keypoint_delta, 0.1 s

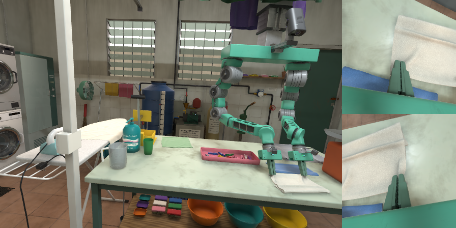R 588 476 836, 2 88 -48, -100 0 -3, 2. L 768 475 840, 1 88 -48, -100 0 -3, 0. Base. Camera 488, 1 18 98, 100 -5 0

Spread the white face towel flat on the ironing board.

R500504502504501500495501500 L500505503499500500499500500
